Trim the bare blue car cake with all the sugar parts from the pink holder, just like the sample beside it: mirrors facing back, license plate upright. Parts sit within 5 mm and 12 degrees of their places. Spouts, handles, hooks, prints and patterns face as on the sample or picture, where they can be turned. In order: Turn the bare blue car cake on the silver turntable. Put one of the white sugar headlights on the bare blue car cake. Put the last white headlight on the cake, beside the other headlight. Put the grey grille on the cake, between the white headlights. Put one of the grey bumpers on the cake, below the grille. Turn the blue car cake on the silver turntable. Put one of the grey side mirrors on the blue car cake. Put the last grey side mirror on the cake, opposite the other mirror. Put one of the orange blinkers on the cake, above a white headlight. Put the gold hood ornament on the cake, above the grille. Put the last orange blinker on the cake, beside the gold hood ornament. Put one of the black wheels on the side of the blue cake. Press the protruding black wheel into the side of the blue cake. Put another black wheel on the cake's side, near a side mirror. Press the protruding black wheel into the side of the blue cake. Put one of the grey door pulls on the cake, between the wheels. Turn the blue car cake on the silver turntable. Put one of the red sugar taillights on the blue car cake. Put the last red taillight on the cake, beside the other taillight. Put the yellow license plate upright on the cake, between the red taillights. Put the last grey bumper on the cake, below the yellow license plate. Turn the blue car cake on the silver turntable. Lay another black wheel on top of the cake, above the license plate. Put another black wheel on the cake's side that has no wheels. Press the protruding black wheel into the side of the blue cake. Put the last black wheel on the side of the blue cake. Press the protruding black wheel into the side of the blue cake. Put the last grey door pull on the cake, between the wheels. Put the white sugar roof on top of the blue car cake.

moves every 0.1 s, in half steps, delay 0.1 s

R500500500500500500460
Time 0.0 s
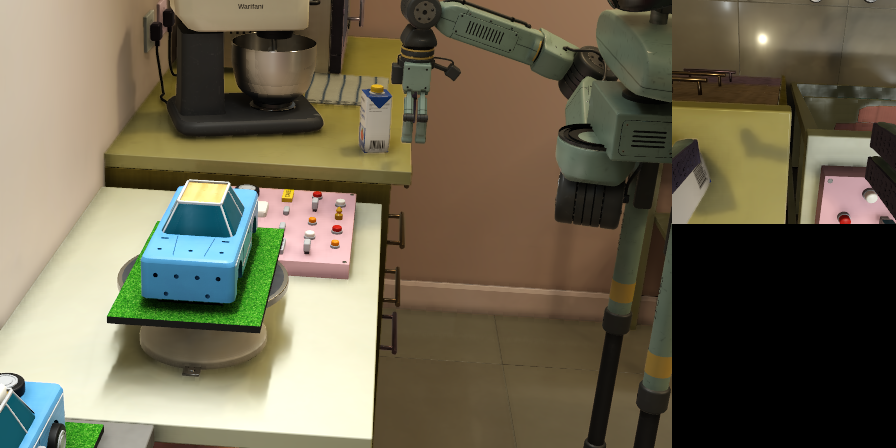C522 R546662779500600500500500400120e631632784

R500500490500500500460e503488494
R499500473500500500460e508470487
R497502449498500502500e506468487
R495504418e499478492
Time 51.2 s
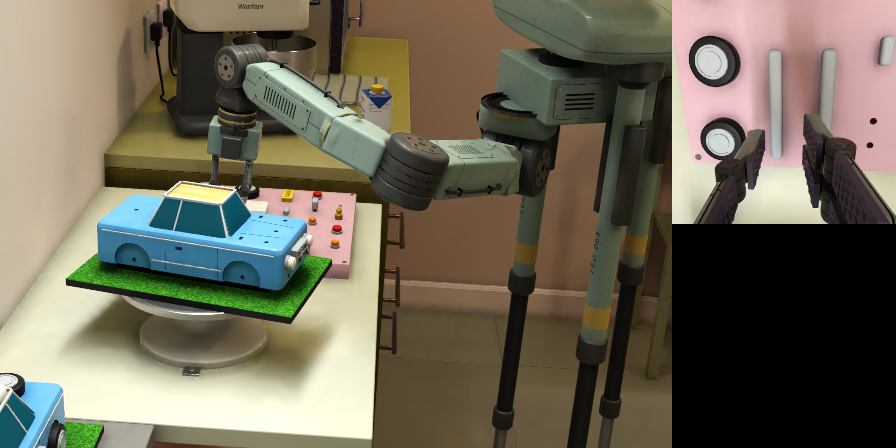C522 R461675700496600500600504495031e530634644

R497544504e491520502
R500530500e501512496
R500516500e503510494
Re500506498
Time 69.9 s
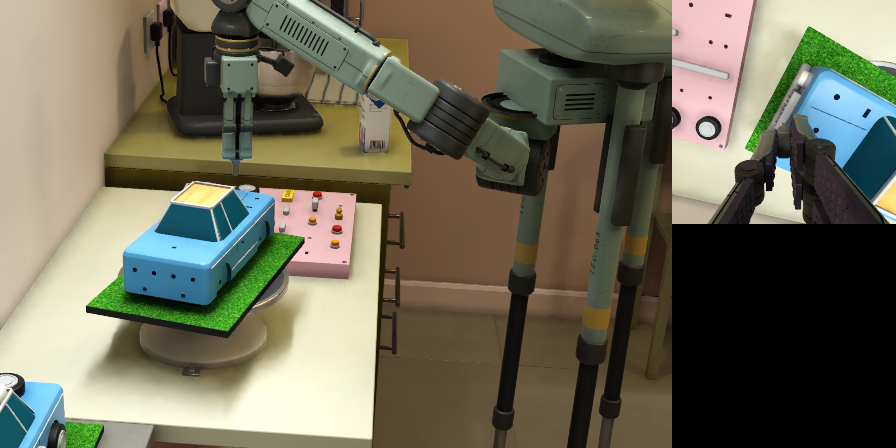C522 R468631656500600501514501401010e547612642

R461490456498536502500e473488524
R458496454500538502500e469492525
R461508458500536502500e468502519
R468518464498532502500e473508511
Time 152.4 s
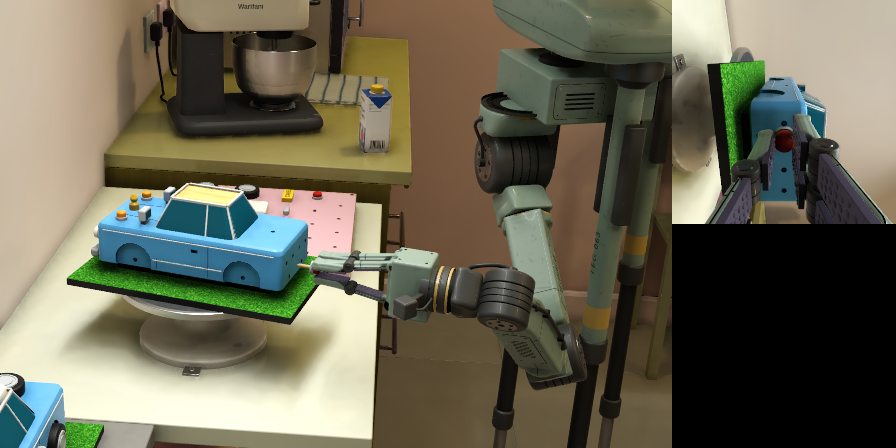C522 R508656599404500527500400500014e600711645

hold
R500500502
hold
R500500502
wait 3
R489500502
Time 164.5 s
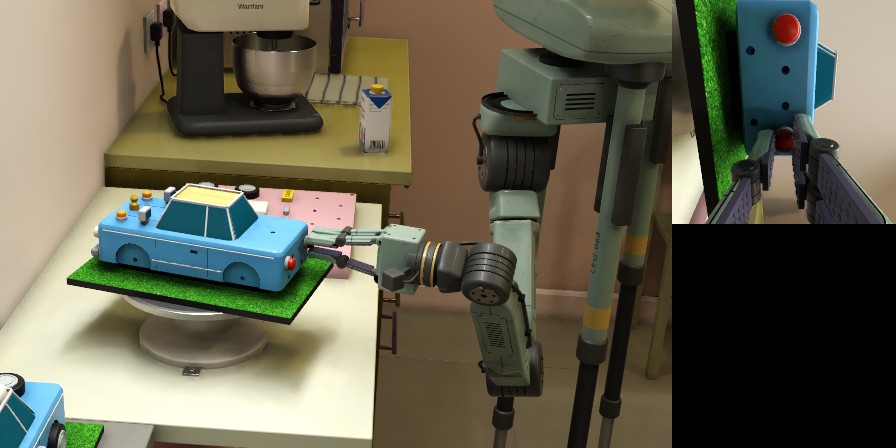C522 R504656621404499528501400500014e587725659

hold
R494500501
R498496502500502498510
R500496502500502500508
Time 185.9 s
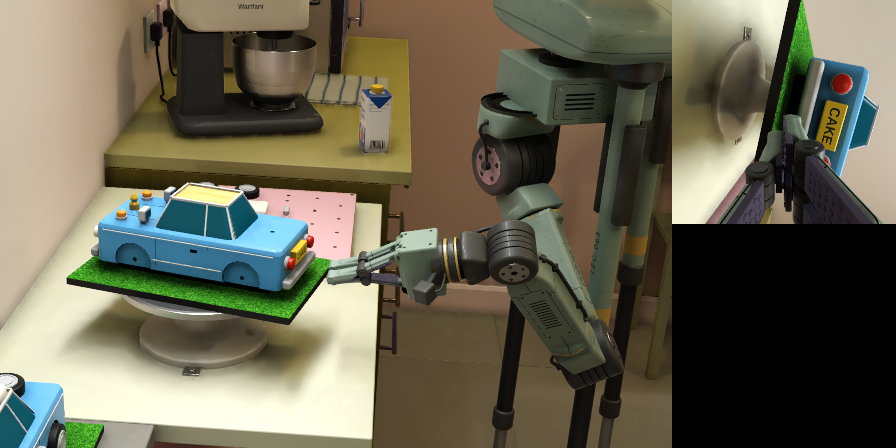C522 R513664614405529510469407482000e617710651

R518506522514484470500e534460482
R516506523513482472500e532454480
R516506525511482472500
R514506525514484470500
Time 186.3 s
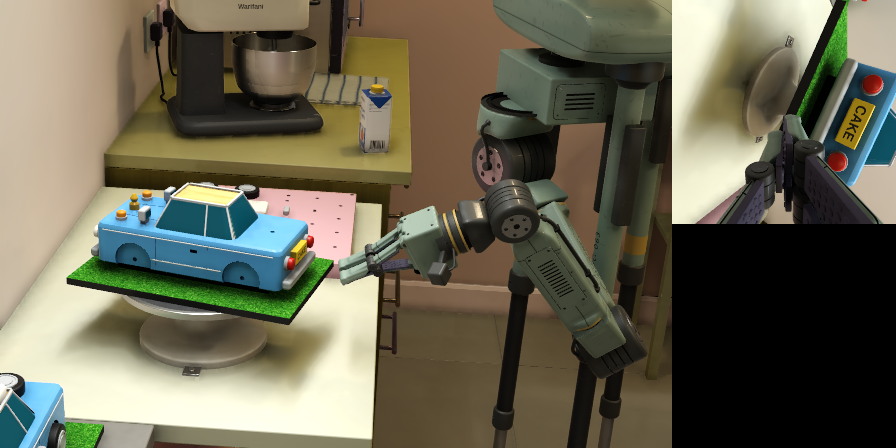C522 R517665619413549501453418468000e624701646

R511508527514484470500
R509510526511482472500
R502512523511484472500
R496514520513486474500
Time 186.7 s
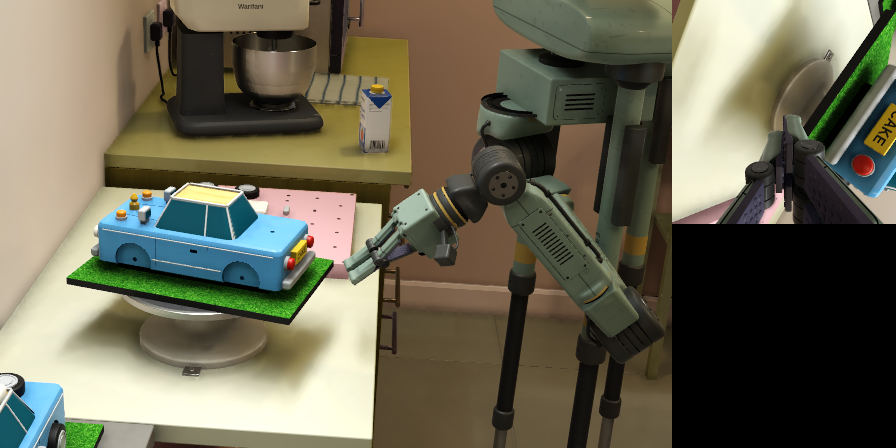C522 R519668625428569496441435452000e626689640

R494512513510488481500
R493508507504492489500
R496504501503498494500
hold
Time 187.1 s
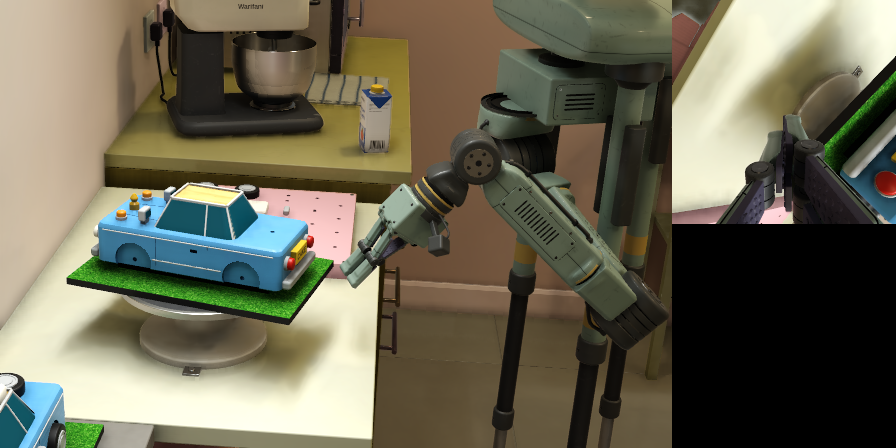C522 R518669627435576495438444445000e624684636

R500500500500500500500
hold
hold
R491500502e499490496
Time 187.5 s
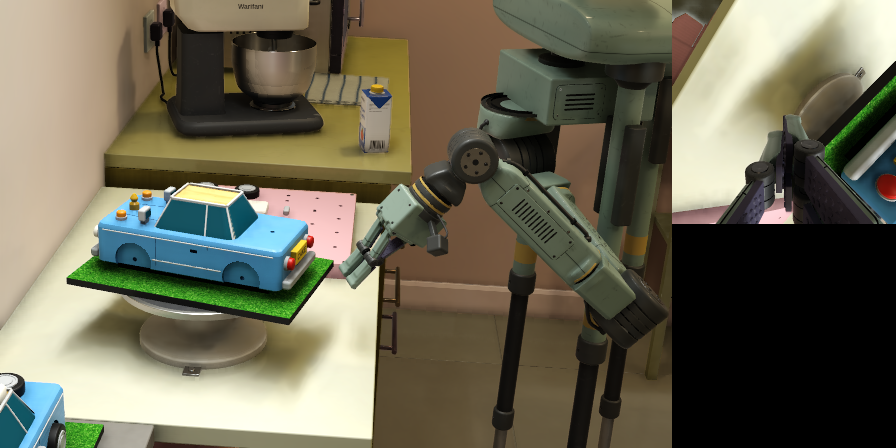C522 R518669627436576495438444445000e624684636

R484500507
R485500516500500498500
R487500524500498498500
R487500536501496496500
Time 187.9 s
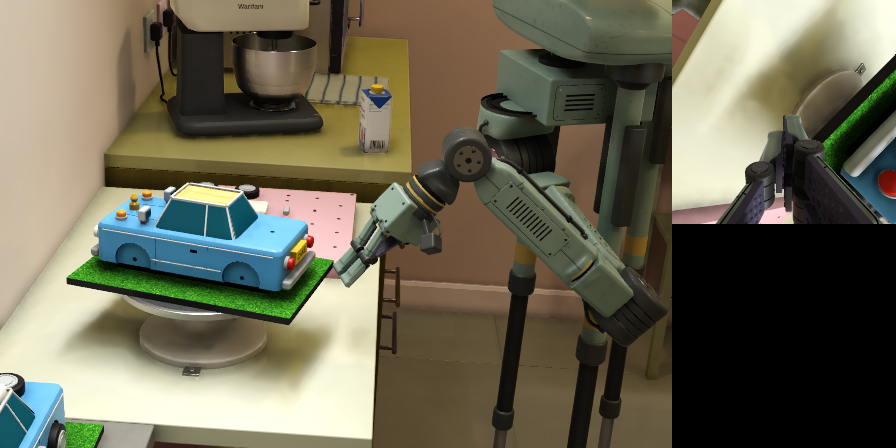C522 R515669629436577495437445445000e622682635

R483500550501494494500
R474500562501492492500
R467500571501490492500e458454472
R455500577504490491500e441444467
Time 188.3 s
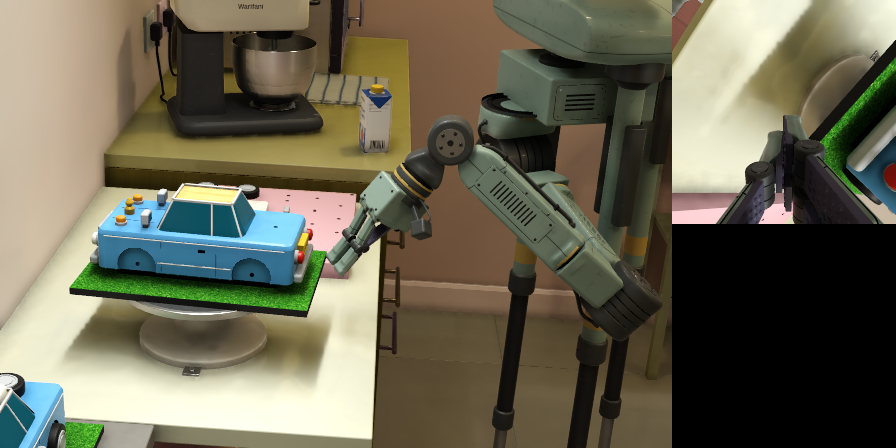C522 R511669641441580493438448441000e616675630

R447500578504490491500e417438466
R440500574504488491500e402432470
R434500569504488489500
R430500560504490489500
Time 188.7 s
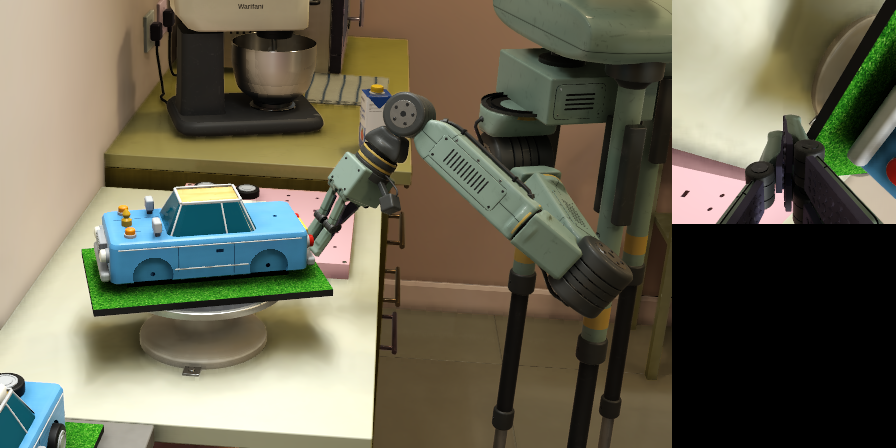C522 R497669659449585489439456434000e595660623

R423500553504490491500
R417498544502488490500
R414498535502488488500
R411498528504488491500e398460522
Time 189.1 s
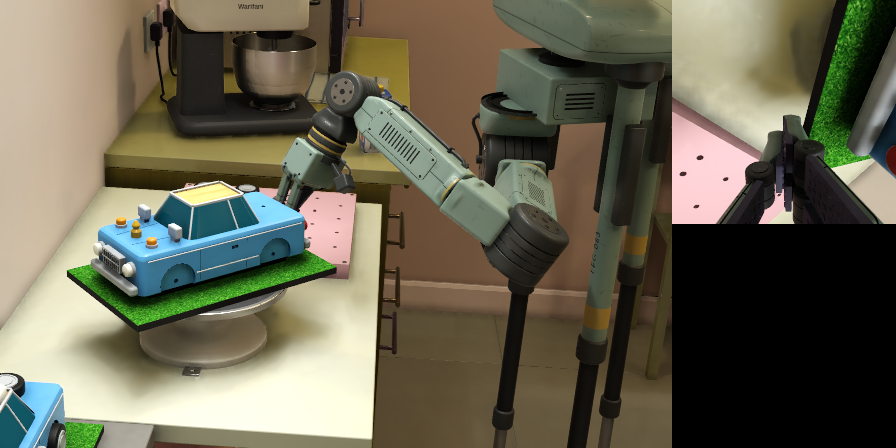C522 R482669668457589487441462429000e569649624

R414500523504490491500e409462528
R426500513501490492500
R440500507501492494500
R455498502501494496500
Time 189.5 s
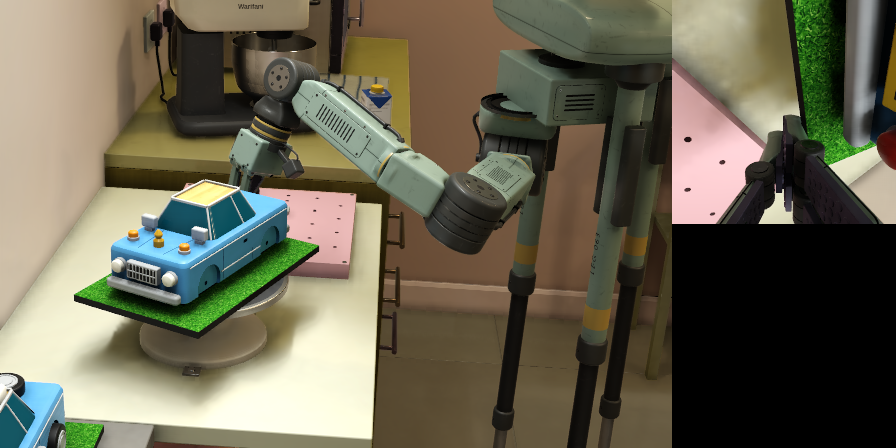C522 R464669673465593486445468423000e552643630

R465498500501496496500
R472498499500498498500
R477498502500498498500
R491490515
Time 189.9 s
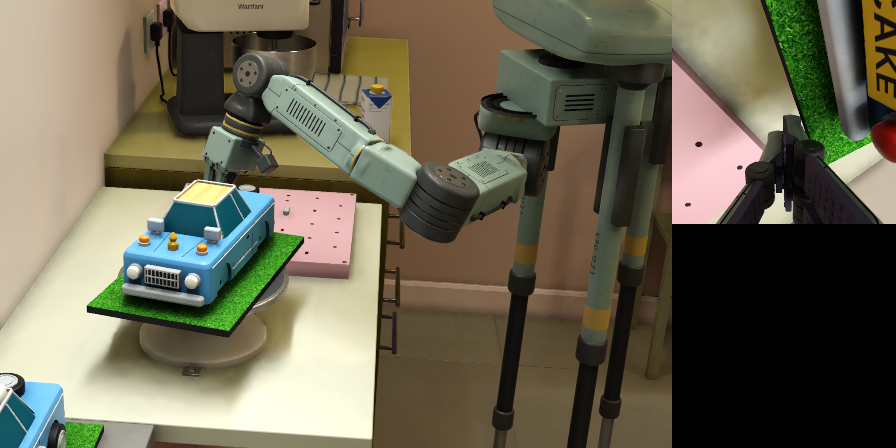C522 R457669673468594486446470421000e545642633

R506484536500502498540e490468510
R506490564501512492540e476470518
R500504589503520486540e453478532
R490518600503522484540e445464545
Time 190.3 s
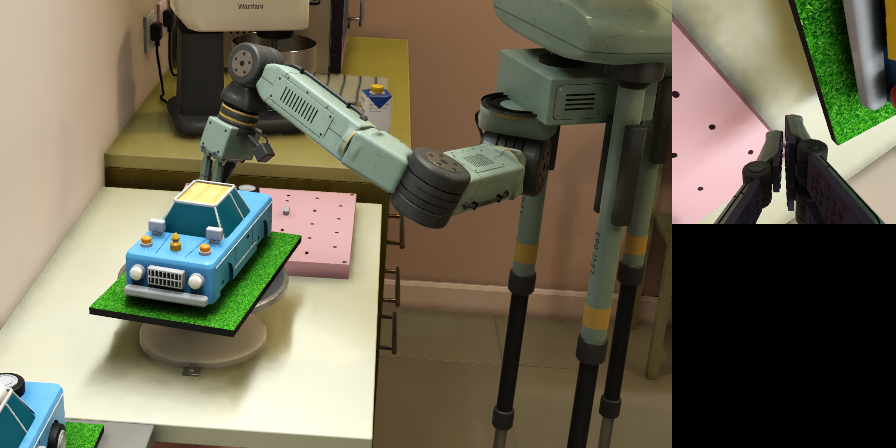C522 R457667684472595489440473424009e539636637

R483520601503522484540e440468552
R481514604503522482540e430488560
R477512604505522483534e426498568
R477510604505522485500
